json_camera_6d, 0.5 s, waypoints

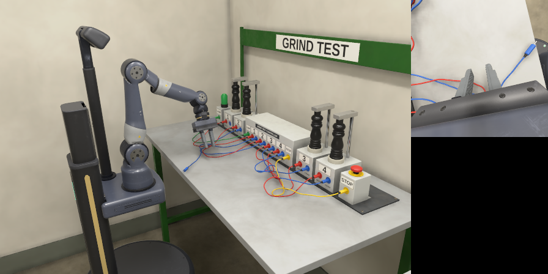R 19 37 1653, 24 97 -3, -89 21 -40, 28. Base. Camera 1581, -5 -93 -37
{"arm": {"position": [0.019, 0.037, 1.653], "rotation": [0.381, -0.123, -0.916, -0.892, 0.209, -0.400], "gripper": 0.028}, "base": [0.000, 0.000, 0.000]}

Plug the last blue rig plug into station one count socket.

{"arm": {"position": [-0.081, 0.082, 1.599], "rotation": [-0.298, -0.072, -0.952, -0.950, -0.073, 0.303], "gripper": 0.028}, "base": [0.000, 0.000, 0.000]}
